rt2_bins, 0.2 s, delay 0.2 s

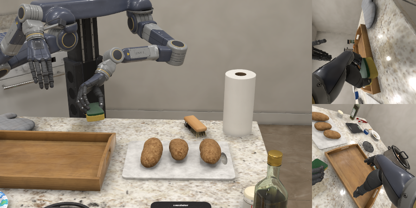R 379 -448 252, 1 1 -100, 95 -32 0, 96, tips 15 -12 123, 21 106 124, 4 106 125, -13 107 122, -28 104 102. L 393 -287 95, 60 -29 -75, 38 92 -5, 42, tips 15 -14 124, 21 -72 126, 4 -70 126, -12 -62 122, -28 -65 109. Camera 1719 -1094 761, -70 60 -39, 65 76 -1

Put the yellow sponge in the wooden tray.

0 128 128 128 128 128 128 0 128 128 128 128 128 128 128 128 128 128 128 128 128 128 128 146 114 128 126 128 131 184 128 128 128 128 128 128 128 128 128 128 128 128 128 128 128
